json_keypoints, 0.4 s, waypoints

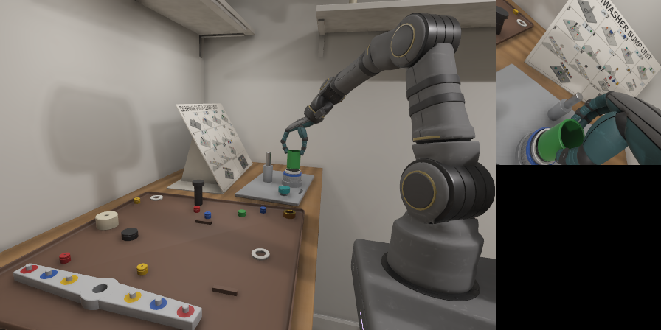R 350 -367 128, 0 0 -100, 96 -29 0, 37, tips 13 13 105, 20 62 105, 6 62 105. Base. Camera 260 514 283, 26 -94 -23, -96 -27 3
{"arm": {"points": [350.7, -366.9, 247.5, 322.8, -358.5, 127.7, 377.5, -374.8, 127.4], "thumb": [12.9, 12.6, 104.6], "index": [19.8, 62.3, 105.2], "middle": [5.7, 62.2, 104.9]}, "base": [0.0, 0.0, 0.000]}

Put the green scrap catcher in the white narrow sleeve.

{"arm": {"points": [337.7, -363.8, 240.8, 328.2, -360.7, 119.4, 368.6, -372.8, 123.3], "thumb": [12.9, 24.6, 102.5], "index": [18.9, 57.3, 105.0], "middle": [5.6, 57.2, 104.2]}, "base": [-0.1, 0.1, 0.000]}
